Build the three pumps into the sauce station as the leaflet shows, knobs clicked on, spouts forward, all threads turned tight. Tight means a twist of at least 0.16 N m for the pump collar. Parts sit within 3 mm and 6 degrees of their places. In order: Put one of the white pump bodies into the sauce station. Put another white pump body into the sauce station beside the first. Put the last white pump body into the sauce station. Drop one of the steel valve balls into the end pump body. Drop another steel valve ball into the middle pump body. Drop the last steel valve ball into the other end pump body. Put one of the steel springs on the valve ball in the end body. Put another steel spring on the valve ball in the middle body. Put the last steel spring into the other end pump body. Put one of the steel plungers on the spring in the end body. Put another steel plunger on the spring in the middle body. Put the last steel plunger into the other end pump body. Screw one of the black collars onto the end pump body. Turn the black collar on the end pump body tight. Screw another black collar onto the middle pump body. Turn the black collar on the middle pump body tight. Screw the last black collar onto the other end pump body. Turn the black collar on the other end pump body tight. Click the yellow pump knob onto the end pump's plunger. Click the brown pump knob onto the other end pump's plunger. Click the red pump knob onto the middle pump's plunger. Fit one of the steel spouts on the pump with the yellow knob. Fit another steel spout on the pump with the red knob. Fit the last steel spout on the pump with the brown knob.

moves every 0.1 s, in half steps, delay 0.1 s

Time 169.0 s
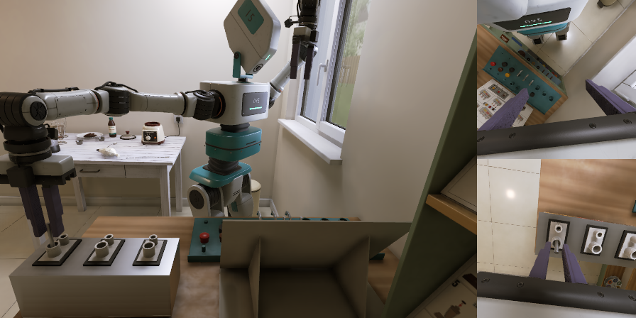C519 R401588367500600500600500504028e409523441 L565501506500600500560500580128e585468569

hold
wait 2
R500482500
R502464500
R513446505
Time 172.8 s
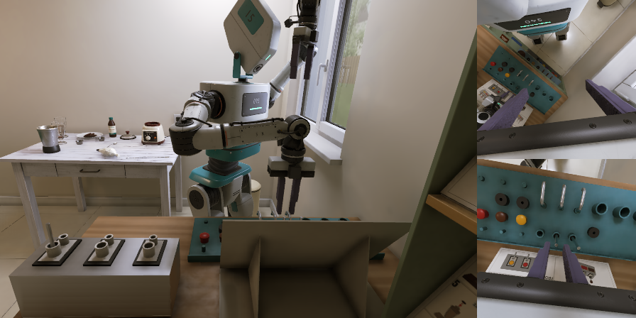C519 R543600416500600500600500505028e468543414 L565501505500600500560500580128e585468569

hold
R500514500
R500530500
R500542500
R500544500
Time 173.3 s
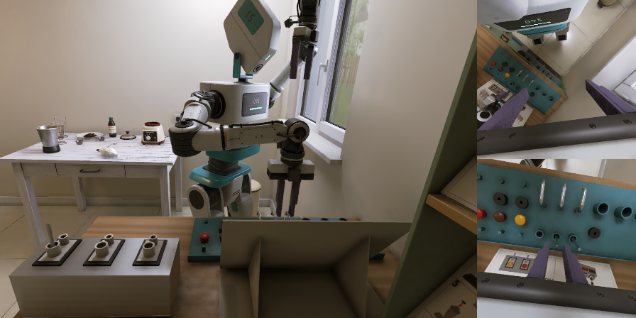C519 R542603416500600500600500505028e468544414 L565501506500600500560500580128e585468569

R500534500
R500522500
R500510500
hold
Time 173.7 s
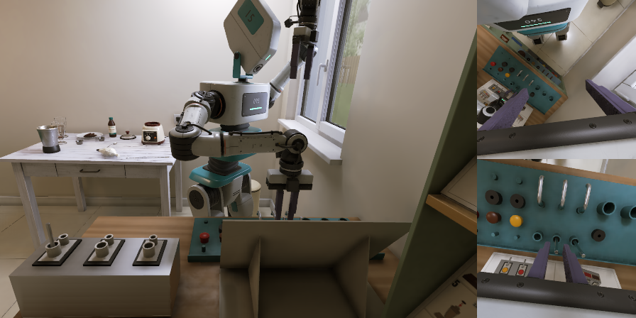C519 R543610416500600500600500505028e467546414 L565501505500600500560500580128e585468569

hold
R500500500500500500472
hold
hold
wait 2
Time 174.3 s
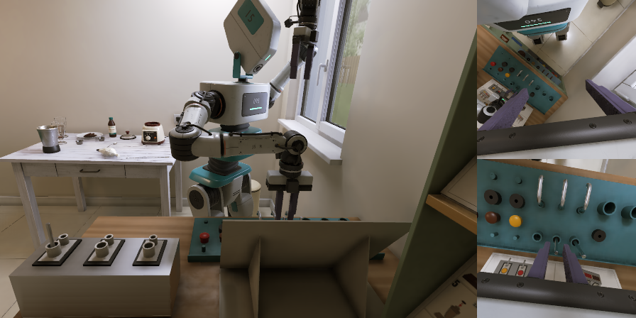C519 R542611416500600500600500505027e467547414 L565501505500600500560500580128e585468569

hold
hold
hold
R500482500
R498460500
